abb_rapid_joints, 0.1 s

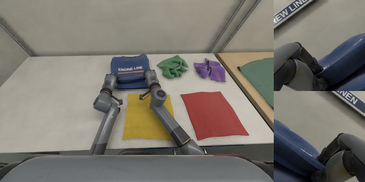R joints 0 12 -29 95 -67 -20 79, 609 -62 890, 73 13 -67, 66 11 75, 5, tips 16 32 124, 24 54 126, 6 53 126, -13 48 121. L joints -14 -1 -18 106 -43 -10 39, 576 133 890, 74 -10 -66, -66 7 -75, 3, tips 17 -34 124, 24 -53 126, 6 -54 126, -13 -49 122. Torso joints 657. Base. Head 0 55. Camera 121 0 1401, 57 0 -82, 0 -100 0
T_ROB_R: MoveAbsJ [0.1,11.9,-29.4,95.2,-67.3,-20.4,78.7], vmax, fine, tool0;
T_ROB_R: g_MoveTo 4.8;
T_ROB_R: Set_thumb [16.1,31.9,124.4];
T_ROB_R: Set_index [24.0,53.6,125.6];
T_ROB_R: Set_middle [5.6,52.8,126.2];
T_ROB_R: Set_ring [-12.7,48.1,121.3];
T_ROB_L: MoveAbsJ [-14.4,-1.1,-18.2,106.1,-42.7,-9.7,38.5], vmax, fine, tool0;
T_ROB_L: g_MoveTo 2.9;
T_ROB_L: Set_thumb [16.6,-33.9,124.3];
T_ROB_L: Set_index [24.0,-53.2,125.7];
T_ROB_L: Set_middle [5.6,-53.5,126.0];
T_ROB_L: Set_ring [-12.7,-48.5,121.8];
Set_torso [656.8];
Set_base [0.0,0.0,0.0];
Set_head [0.0,55.0];

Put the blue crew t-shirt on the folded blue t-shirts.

T_ROB_R: MoveAbsJ [1.5,12.3,-29.9,95.3,-64.2,-21.6,76.6], vmax, fine, tool0;
T_ROB_R: g_MoveTo 0.0;
T_ROB_R: Set_thumb [23.0,77.8,100.3];
T_ROB_R: Set_index [22.0,26.9,111.9];
T_ROB_R: Set_middle [5.6,35.9,117.1];
T_ROB_R: Set_ring [-11.8,41.7,118.1];
T_ROB_L: MoveAbsJ [-12.7,0.6,-18.6,106.3,-41.5,-11.9,38.9], vmax, fine, tool0;
T_ROB_L: g_MoveTo 0.0;
T_ROB_L: Set_thumb [23.5,-78.7,99.9];
T_ROB_L: Set_index [21.8,-25.1,111.0];
T_ROB_L: Set_middle [5.6,-38.9,117.6];
T_ROB_L: Set_ring [-11.9,-41.5,118.4];
Set_base [-0.2,0.0,0.0];
